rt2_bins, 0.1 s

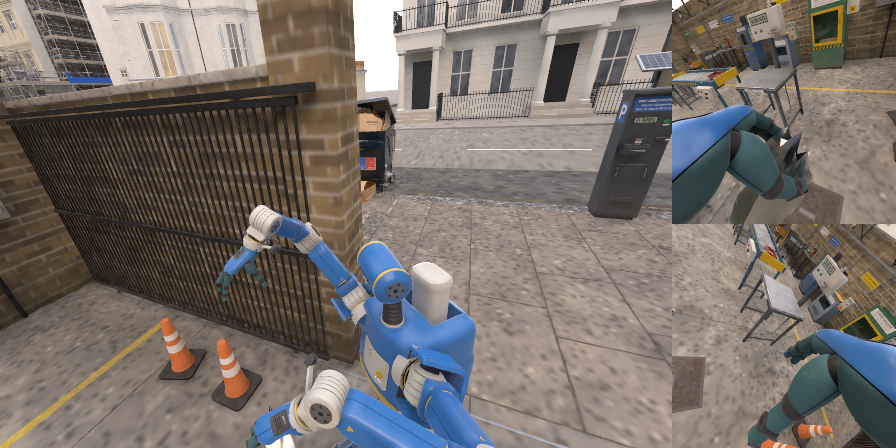R 492 -127 539, 0 0 -100, 100 0 0, 96, tips 15 -12 123, 21 106 124, 4 106 125. L 499 193 374, 0 -44 -90, -100 0 0, 51, tips 15 -14 125, 21 -78 125, 4 -82 125. Base. Camera 478 616 1051, -34 -84 -43, -91 41 -8

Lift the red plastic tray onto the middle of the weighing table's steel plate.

0 128 128 128 128 128 128 0 128 128 128 128 128 128 128 128 128 128 128 128 128 128 128 158 128 128 128 128 128 128 128 128 128 131 131 127
